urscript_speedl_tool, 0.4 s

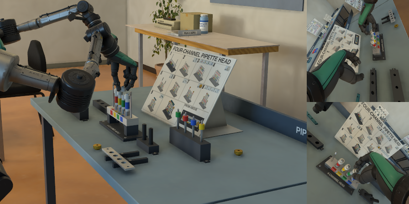R -104 382 1739, -1 100 0, 81 1 59, 14, tips 15 30 125, 24 59 125, 6 60 126, -9 41 61, -21 40 55. L -188 327 1958, 0 100 0, -82 0 57, 33, tips 15 -23 125, 23 -71 125, 6 -71 126, -10 -40 66, -21 -39 60. Base. Camera 548, 0 24 97, 100 0 0

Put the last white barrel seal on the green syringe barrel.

speedl(in_tool([0.000, -0.001, 0.003, 0.00, 0.00, 0.00]), a=5) # right
rq_move(255) # right
set_thumb([0.000, 0.000, 0.000]) # right
set_index([0.000, 0.000, 0.000]) # right
set_middle([0.000, 0.000, 0.000]) # right
set_ring([0.000, 0.000, 0.000]) # right
set_little([0.000, 0.000, 0.000]) # right
speedl(in_tool([0.000, 0.000, 0.000, 0.00, 0.00, 0.00]), a=5) # left
rq_move(165) # left
set_thumb([0.000, 0.000, 0.000]) # left
set_index([0.000, 0.000, 0.000]) # left
set_middle([0.000, 0.000, 0.000]) # left
set_ring([0.000, 0.000, 0.000]) # left
set_little([0.000, 0.000, 0.000]) # left
set_base([0.000, 0.000, 0.000])
